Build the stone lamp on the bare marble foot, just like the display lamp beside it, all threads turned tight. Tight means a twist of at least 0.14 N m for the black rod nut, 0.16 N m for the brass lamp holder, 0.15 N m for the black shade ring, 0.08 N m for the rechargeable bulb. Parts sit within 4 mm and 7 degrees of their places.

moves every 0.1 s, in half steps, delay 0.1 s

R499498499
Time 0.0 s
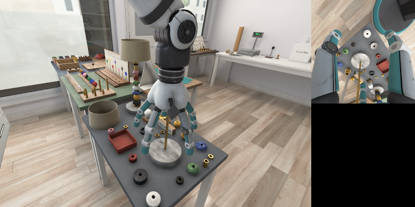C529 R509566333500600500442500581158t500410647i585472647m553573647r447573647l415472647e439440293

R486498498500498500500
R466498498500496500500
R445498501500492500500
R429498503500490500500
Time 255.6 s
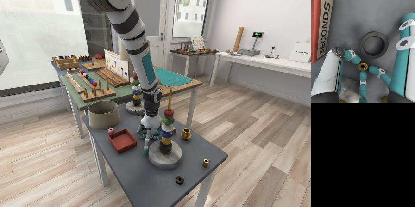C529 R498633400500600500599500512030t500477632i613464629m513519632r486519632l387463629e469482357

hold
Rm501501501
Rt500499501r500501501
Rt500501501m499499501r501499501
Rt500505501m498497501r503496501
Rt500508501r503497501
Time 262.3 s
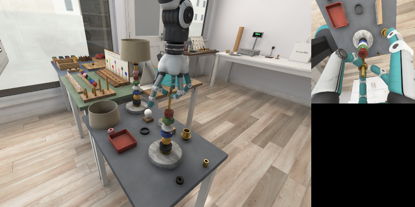C529 R514558371501600500587500451026t500484631i589471645m516523637r488515632l412471645e466416326

R500508497514500485500
R500508497516500482500
R500508497518500481500
R498510496516500482500
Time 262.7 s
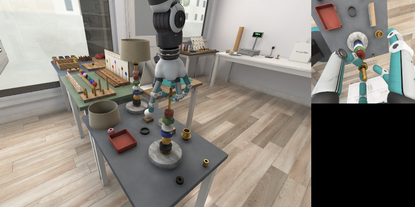C529 R515560371512599511587495451031t500484631i589471645m521528641r488515632l412471645e465414325

R497510497516500482500
R499508499516500482500
R500508497516500482500
R500510497518500481500
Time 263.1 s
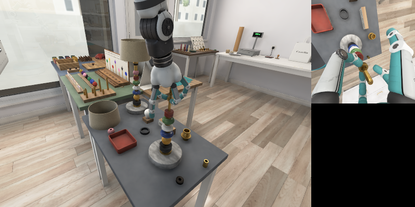C529 R515562371525594523586489450030t500485631i589471645m521529641r488514631l412471645e464413324

R500512497518500481500
R500512497516500482500
R500510497516500482500
R500512497516500482500
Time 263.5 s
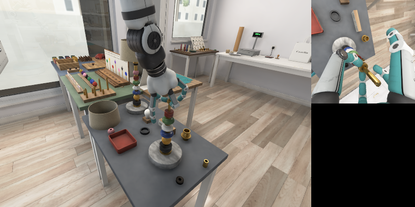C529 R515565371539585535584484448030t500485631i589471645m521529641r488514631l412471645e466415326

R501522499511500488500
R501532499
R500530500501498499500
R500524500
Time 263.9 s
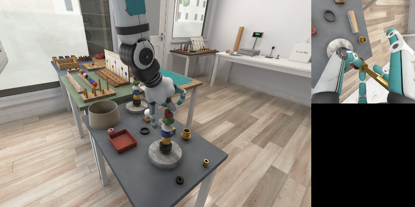C529 R515569371543581539583482447030t500485631i589471645m521529641r488514631l412471645e469419328

R501512499
hold
hold
Rt500502499r501497499
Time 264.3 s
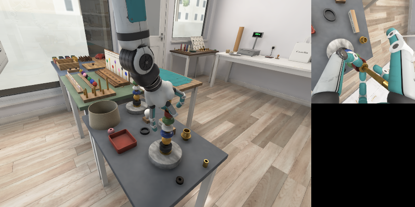C529 R515572371543581540583482448030t500485631i589471645m521529641r489514631l412471645e470422330

Rt500499500r500499500
Rm500501501r500501500
Rm501501502r499501500
Rt500499500m501501502
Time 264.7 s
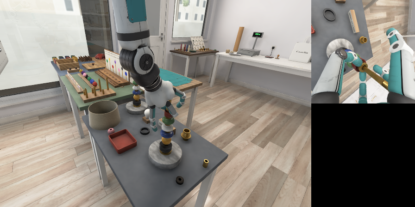C529 R515572372543581540583482448031t500483631i589471645m521529641r488515630l412471645e470422330

R500500497m501501503r499501501
Rt500498500m500500501r498502501
R498500496m500499499
Rm499499497
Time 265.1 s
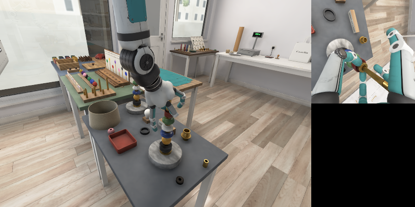C529 R515572372543581540583482448034t500482631i589471645m522530644r488515630l412471645e470422330

R497500497t500499500m499498497
R490492490m499498497
R479476478m499498497
R466458466t500498501i507498497m499499497r498502501l493498497
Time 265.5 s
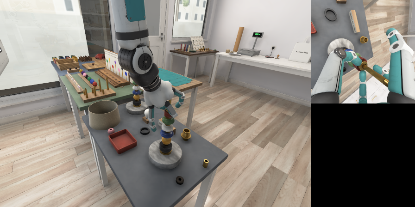C529 R513571370543581540583482448034t500481631i589471645m520528640r487517631l412471645e470421330

R456444456t500494501i513496492m500500497r498504501l485495491
R457446458t500493501i513496492m500501497r498504501l484495491
R468460467t500495501i513496491m500500497r499503501l485495490
R481476479i510497493m499500497r499502501l489497492
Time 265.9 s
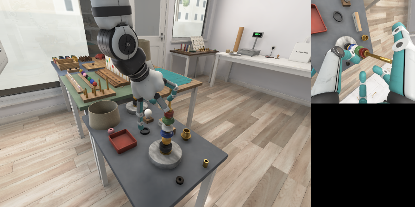C529 R505560362543581540583482447040t500475632i601467638m520527636r485520632l396466637e462411322

Ri508497493m499499497l494498494
Ri506498495m499498498l496499496
Rm499498499l496499496
Rm499498500l498499498
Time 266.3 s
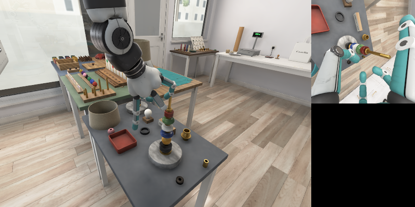C529 R503558361543581540583482448040t500474632i612464630m519526633r484521632l391465633e460408320

Rt500497502i499500501m500500502r499502502l499499499
Rt500484511i492502506m508511511r491513511l505501504
Rt500462516i483506512m521529516r477532516l514504509
Rt500452512i477508514m530542511r468544511l520507512
Rt500459504i481506511m526536503r472538503l517506509
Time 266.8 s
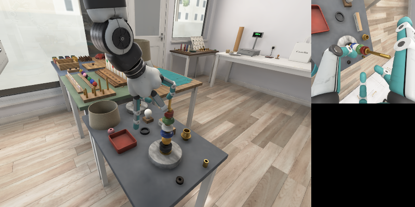C529 R503558361543581540583482448090t500447647i601467638m532543647r469542647l401468641e460408320

Rt500472498i488504506m516522497l509503503
hold
hold
Rr500501499
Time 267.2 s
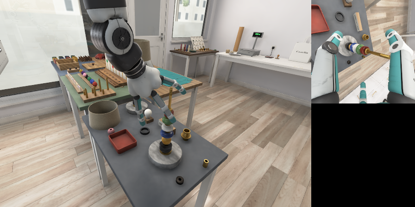C529 R503558361543581540583482448158t500411647i586472646m553572647r447572647l416473648e460408320

R487506502500502503500t500506499i496501500m498497500r502498499l502501499
R469518510499502510500t500510500i493502501m496494501r504495500l506502500
R447534522498502517500t500512500i490503500m494492500r505493500l508503500
R428548534497504524500t500510500i490503500m494492500r506492500l509503500
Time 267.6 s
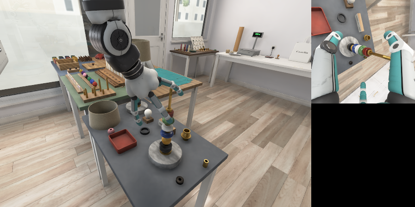C529 R500560362541583539583484447155t500416647i582473647m551570647r449570647l418474647e460409322

R412558539494504527500i490503500m494492500r506491500l510503500
R408562540493504529500t500505500i490503500m494492500r506491500l510503500
R405564540490506529500t500504500i490504500m494491500r506491500l510503500
R405564540487506526500t500505500i489504500m494492500r506491500l510503500
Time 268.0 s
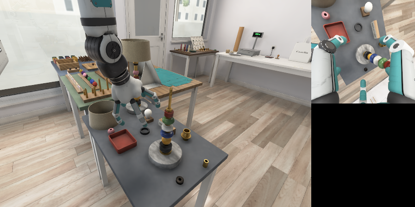C529 R482573370525591534583498444130t500427647i569477647m543559647r457559647l430477647e456416335

R407564542485504522500t500506500i489504500m494492500r507491500l510503500
R407564542484504520500t500507500i489503500m494491500r507491500l510503500
R405564543482506519500t500508500i489503500m494491500r507491500l511504500
R405564543479506516500t500508500i489503500m493491500r507491500l511504500
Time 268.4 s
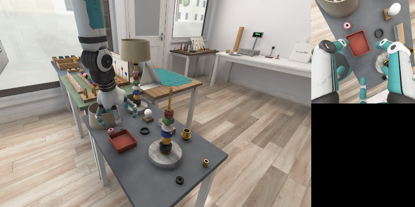C529 R458590381509597520580505440105t500435647i554482647m535548647r466547647l444482647e445430353

R407562542479506513500t500509500i489504500m493491500r507491500l511504500
R412558539481508509500t500508500i489504500m493491500r507491500l511503500
R426546532483506506500t500509500i489504500m493491500r507491500l511503500
R446532523489504503500t500510500i489504500m493490500r507490500l511504500
